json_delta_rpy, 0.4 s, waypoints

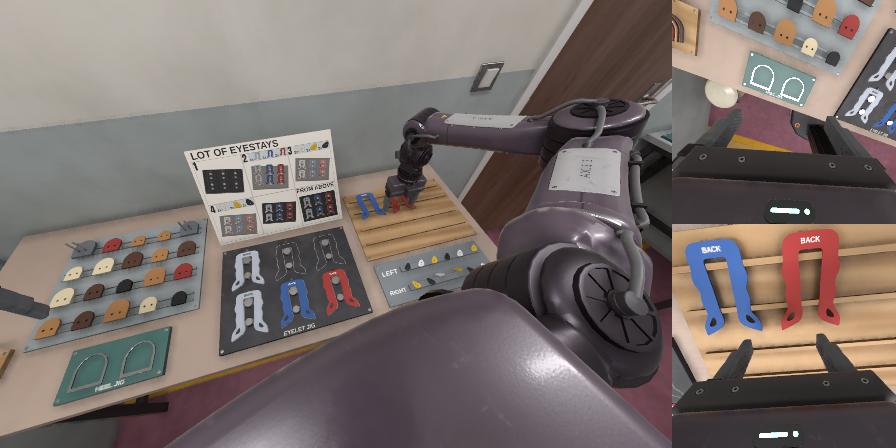R 447 -493 58, 0 0 -100, -28 -96 0, 84. L 446 361 274, 0 0 -100, 0 -100 0, 110. Base. Head -31 53. Camera 119 -40 632, 51 -32 -80, -52 -85 0

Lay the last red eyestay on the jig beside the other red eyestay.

{"right": {"position": {"x": 28.4, "y": -50.9, "z": -15.3}, "rotation": {"roll": -0.2, "pitch": -0.1, "yaw": -0.1}}, "left": {"position": {"x": -0.4, "y": -0.6, "z": 0.4}, "rotation": {"roll": -0.1, "pitch": -0.1, "yaw": 0.0}}, "base": {"forward": 0.0, "left": -0.2, "turn_left": 0.0}}
